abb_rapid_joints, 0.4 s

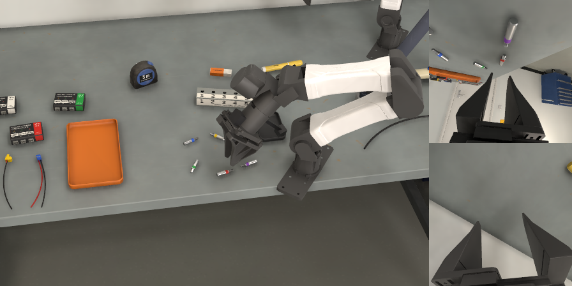R joints 11 3 102 75 89 9, 299 -241 120, 1 2 -100, -4 100 2, 75. L joints -21 -51 157 36 112 25, 213 411 48, 40 56 -73, -81 58 1, 28. Camera -279 1409 1209, 34 -62 -71, -87 -50 3
T_ROB_R: MoveAbsJ [11.5,3.0,101.6,74.7,88.9,9.3], vmax, fine, tool0;
T_ROB_R: g_MoveTo 75.0;
T_ROB_L: MoveAbsJ [-21.3,-51.4,157.3,35.8,112.3,24.8], vmax, fine, tool0;
T_ROB_L: g_MoveTo 27.9;

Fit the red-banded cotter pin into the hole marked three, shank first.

T_ROB_L: MoveAbsJ [-20.5,-53.4,159.1,35.2,113.3,27.4], vmax, fine, tool0;
